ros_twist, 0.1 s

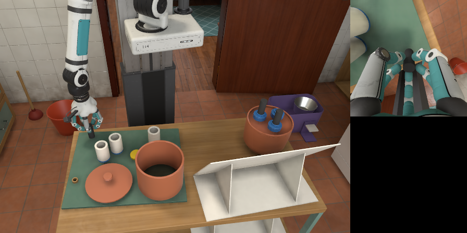R 337 -341 77, 0 1 -100, -100 6 0, 33, tips 0 -25 146, 23 -7 146, 14 20 146, -14 20 146, -23 -7 146. Base. Camera 1265 -246 922, -71 21 -67, 28 96 1

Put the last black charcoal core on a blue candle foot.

twist: {linear: {x: 0.000, y: 0.000, z: 0.000}, angular: {x: 0.00, y: 0.00, z: 0.00}}
gripper: {position: 0.033}
thumb: {thumb_x: 0.000, thumb_y: 0.000, thumb_z: 0.000}
index: {index_x: 0.000, index_y: 0.000, index_z: 0.000}
middle: {middle_x: 0.000, middle_y: 0.000, middle_z: 0.000}
ring: {ring_x: 0.000, ring_y: 0.000, ring_z: 0.000}
little: {little_x: 0.000, little_y: 0.000, little_z: 0.000}
cmd_vel: {linear: {x: 0.000, y: 0.000}, angular: {z: 0.00}}
